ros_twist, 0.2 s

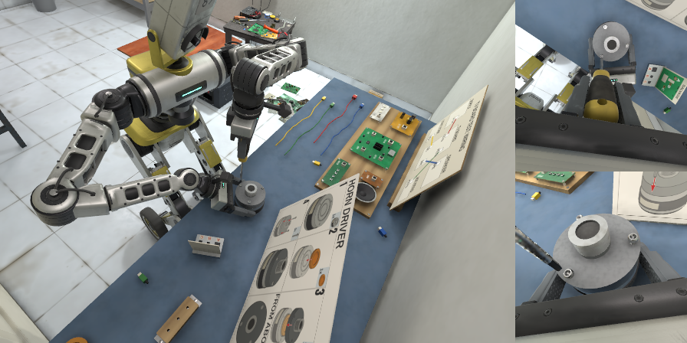R 439 -52 805, 56 66 -50, 76 -65 0, 92. L 401 -56 1003, -1 0 -100, 52 -85 0, 33. Base. Camera 749 -440 1538, -39 51 -77, 71 69 10

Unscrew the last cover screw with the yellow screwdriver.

right_twist: {linear: {x: 0.000, y: 0.000, z: 0.000}, angular: {x: 0.00, y: 0.00, z: 0.00}}
right_gripper: {position: 0.088}
left_twist: {linear: {x: 0.002, y: 0.007, z: 0.000}, angular: {x: -0.01, y: 0.01, z: -2.20}}
left_gripper: {position: 0.018}
cmd_vel: {linear: {x: 0.000, y: 0.000}, angular: {z: 0.00}}
